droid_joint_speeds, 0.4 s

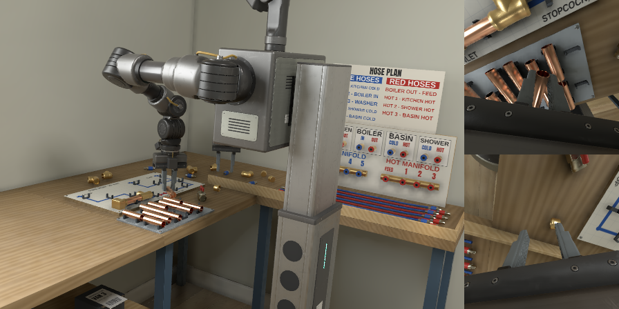R joints 93 41 -119 132 -67 -16 -126, 370 -271 92, 0 0 -100, 84 55 0, 42. L joints 93 -2 -121 105 -59 -5 -20, 409 24 66, 0 0 -100, -58 -82 0, 20. Torso joints 775. Base. Camera -640 1303 542, 52 -83 -20, -84 -54 7

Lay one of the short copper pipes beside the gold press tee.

[0.00, 0.00, 0.00, 0.00, 0.00, 0.00, 0.00, 0.61, 0.04, -0.17, -0.07, -0.41, 0.10, 0.24, -0.87, 1.00, 0.000, 0.000, 0.000, 0.000]
